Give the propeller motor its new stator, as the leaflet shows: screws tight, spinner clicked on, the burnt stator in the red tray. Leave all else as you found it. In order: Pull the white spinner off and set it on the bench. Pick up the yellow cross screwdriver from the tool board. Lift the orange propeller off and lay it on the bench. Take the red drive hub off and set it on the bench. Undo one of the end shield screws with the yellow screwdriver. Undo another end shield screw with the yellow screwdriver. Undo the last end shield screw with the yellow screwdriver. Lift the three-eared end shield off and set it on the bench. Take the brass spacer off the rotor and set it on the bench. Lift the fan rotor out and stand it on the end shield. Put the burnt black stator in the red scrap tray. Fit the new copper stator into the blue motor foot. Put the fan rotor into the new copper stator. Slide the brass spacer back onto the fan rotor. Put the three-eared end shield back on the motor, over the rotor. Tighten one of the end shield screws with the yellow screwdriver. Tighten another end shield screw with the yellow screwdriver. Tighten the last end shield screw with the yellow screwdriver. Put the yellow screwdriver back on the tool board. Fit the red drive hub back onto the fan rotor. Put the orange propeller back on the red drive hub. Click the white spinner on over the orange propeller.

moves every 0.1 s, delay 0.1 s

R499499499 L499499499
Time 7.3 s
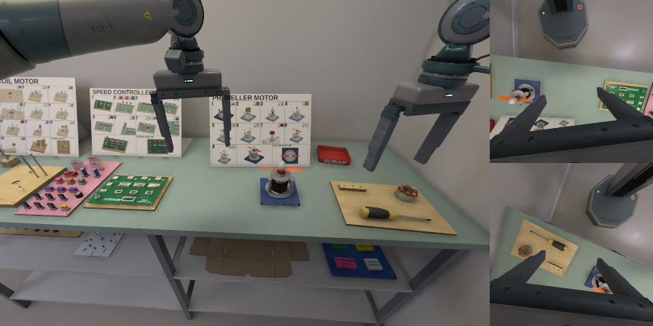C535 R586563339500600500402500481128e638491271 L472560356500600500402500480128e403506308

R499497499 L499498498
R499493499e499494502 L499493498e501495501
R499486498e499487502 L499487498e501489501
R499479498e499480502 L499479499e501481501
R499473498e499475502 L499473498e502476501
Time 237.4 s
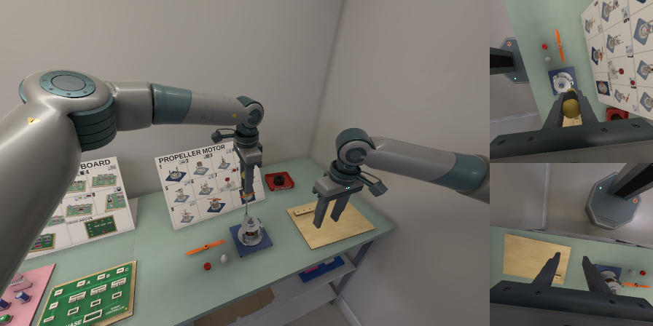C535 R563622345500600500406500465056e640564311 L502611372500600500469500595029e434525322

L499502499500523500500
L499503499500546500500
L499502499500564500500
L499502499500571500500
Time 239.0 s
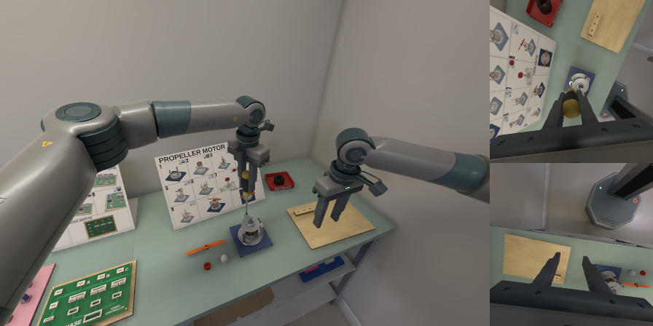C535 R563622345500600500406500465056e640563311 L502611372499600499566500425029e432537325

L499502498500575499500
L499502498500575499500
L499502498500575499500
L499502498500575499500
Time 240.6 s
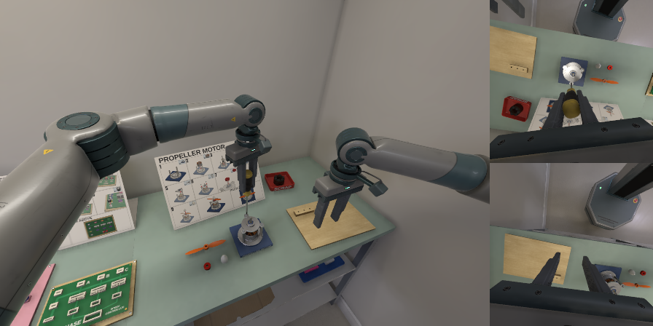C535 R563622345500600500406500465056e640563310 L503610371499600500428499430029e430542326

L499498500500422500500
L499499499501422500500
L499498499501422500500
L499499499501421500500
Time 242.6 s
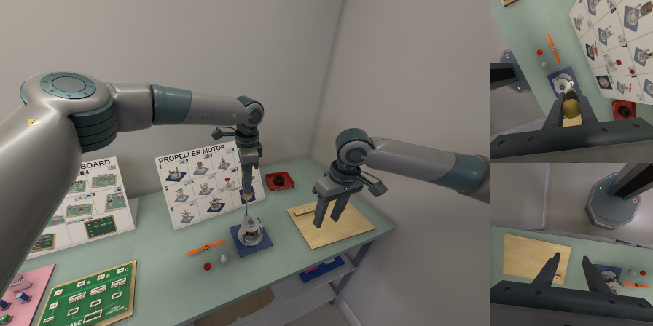C535 R563622345500600500406500465056e640563311 L502611371500600500485500599029e434525322

hold
hold
hold
L499502499500525500500
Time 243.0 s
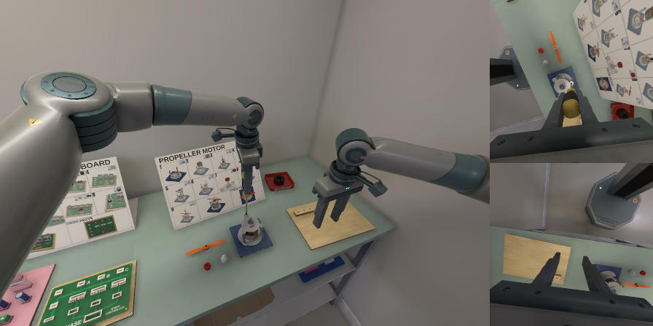C535 R563622345500600500406500465056e640564311 L502611372500600500482500598029e434525322

L499502499500549500500
L499502499500569500500
L499502500500576500500
L499502500500579499500
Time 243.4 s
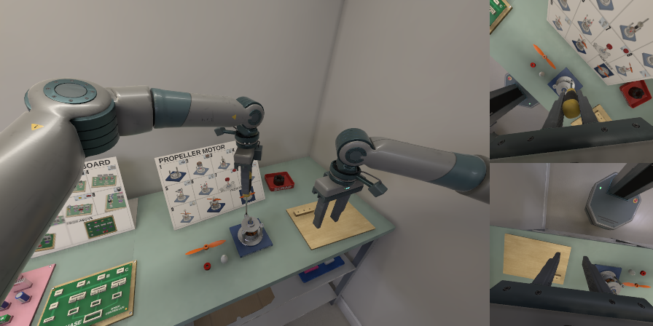C535 R563622345500600500406500465056e640564311 L502611372500600500531500595029e433528323

L499502500500579499500
L499501499500580499500
L500501499500580499500
L500501499500580499500
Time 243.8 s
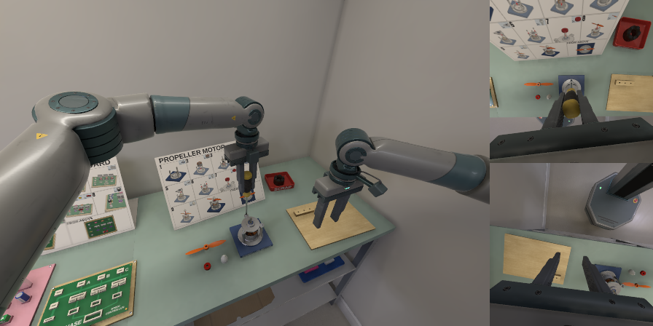C535 R563622345500600500406500465056e640564311 L502611372500600499593500538029e432533324

L500501499500580499500
L500501499500580499500
L500501499500580499500e501511502
L500501498500580499500
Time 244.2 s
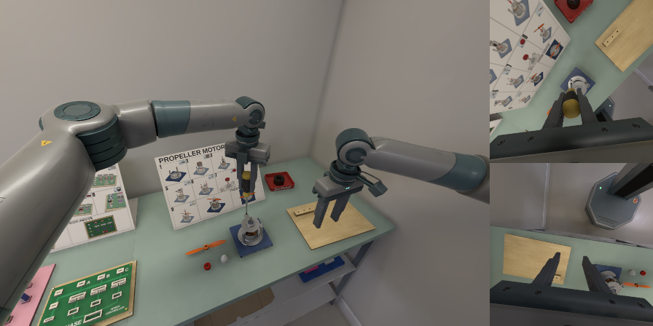C535 R563622345500600500406500465056e640564311 L502611372499600499588500453029e432537325

L500501498500580499500
L500501498500580499500
L500501498500580499500
L499501498500580499500
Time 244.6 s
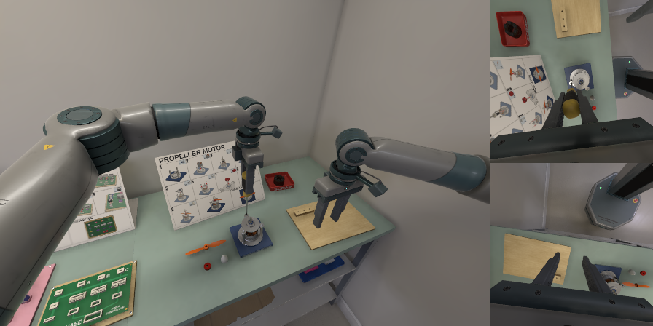C535 R563622345500600500406500465056e640564311 L502611372499600500521500402029e432539325

L499501498500580499500
L499501498500579499500
L499501498500577499500
L499501498499576499500
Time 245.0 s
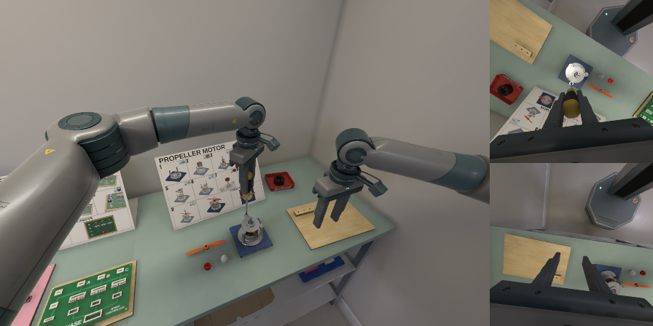C535 R563622345500600500406500465056e640564311 L502611371499600500439500421029e431542326

L499501498499575499500
L499498498500558499500
L499495498500534499500
L500494498500497499500
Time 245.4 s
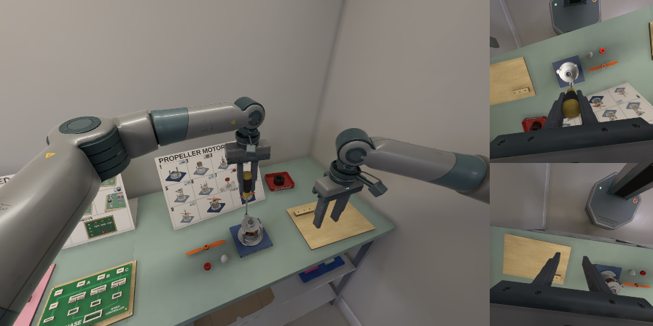C535 R563622345500600500406500465056e640563310 L502611371499600500401500483029e430544326

L500494498500465500500
L500496498500442500500e506493500
L500498499500431500500e504494499
L499499499500426500500
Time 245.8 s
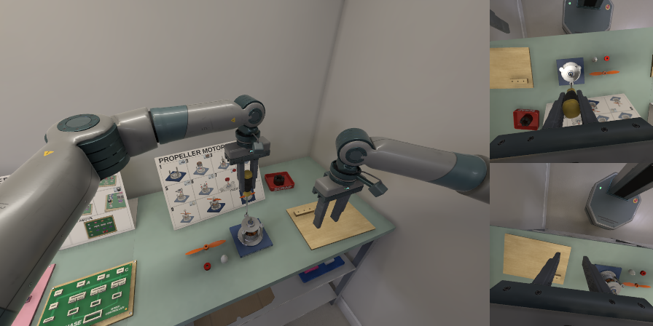C535 R563622345500600500406500465056e640563310 L502610371499600500414500450029e430542326

L499499500500423500500
L499499500500422500500
L499499500500422500500
L499498499501422500500
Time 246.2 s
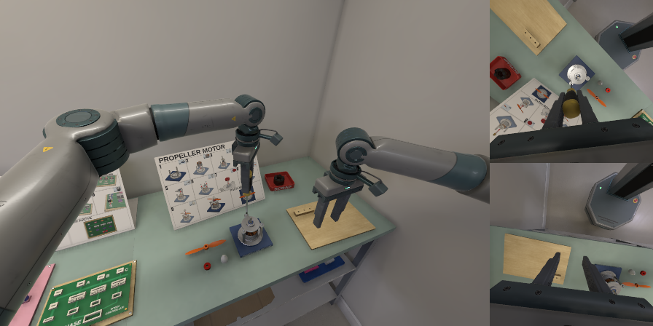C535 R563622345500600500406500465056e640563310 L503610371500600499480499402029e431540325

L499498499501421500500e504490499
L499499499501421500500
L499499499500421500500
L498499499500421500500
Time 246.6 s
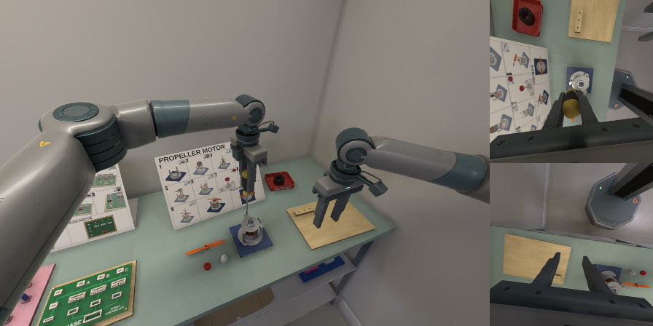C535 R563622345500600500406500465056e640563310 L502610372500600500562500422029e431537325

L498498499500421500500
L497498499500421500500
L498498498500422500500
L498498498501422500500
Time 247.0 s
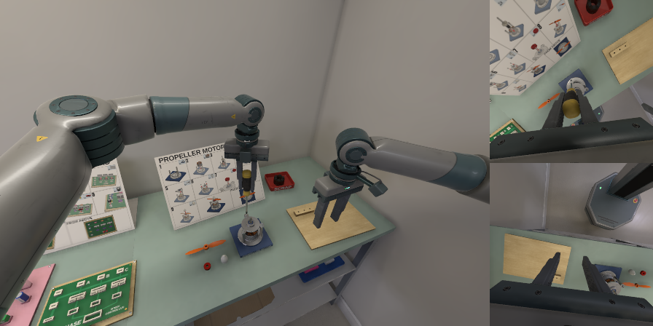C535 R563622345500600500406500465056e640563310 L502610372500600499600500498029e432534324

L498499497500421500500
L499499498500421500500e507486497
L498499498500421500500
L499499498500421500500
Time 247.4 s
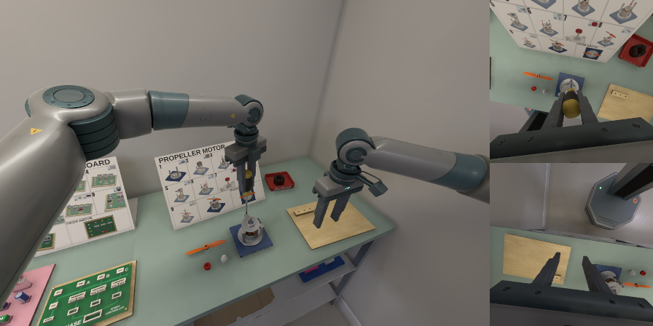C535 R563622345500600500406500465056e640563310 L502610372501600500566500575029e432530323

L499498498500421500500
L499500497500436500500
L499503498500460500500
L499505498
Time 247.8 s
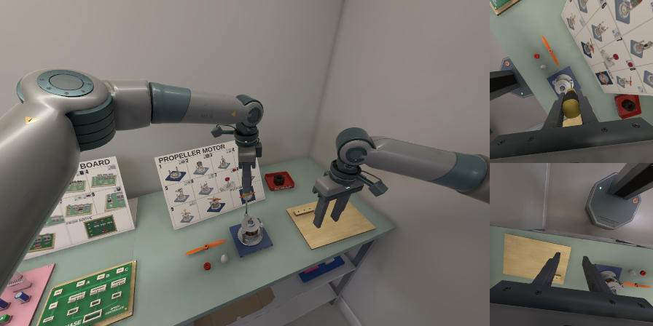C535 R563622345500600500406500465056e640563311 L502610371500600500492500600029e434524322

hold
hold
hold
hold
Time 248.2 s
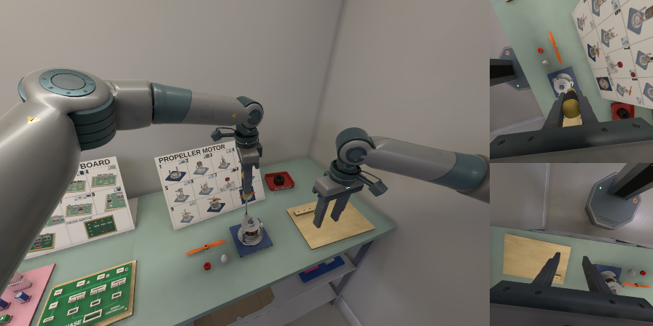C535 R563622345500600500406500465056e640563311 L502611372500600500482500598029e434524322

L499501499500524500500
L499501499500549500500
L499501499500568500500
L499501499500576500500
